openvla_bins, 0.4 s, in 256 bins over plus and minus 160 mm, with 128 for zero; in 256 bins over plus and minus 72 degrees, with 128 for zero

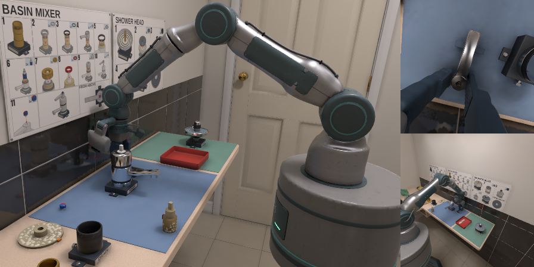R -274 117 1097, -7 95 29, -29 26 -92, 29. Base. Camera 472, 7 -95 -30

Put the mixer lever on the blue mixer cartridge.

128 119 125 128 128 128 52 128 128 128
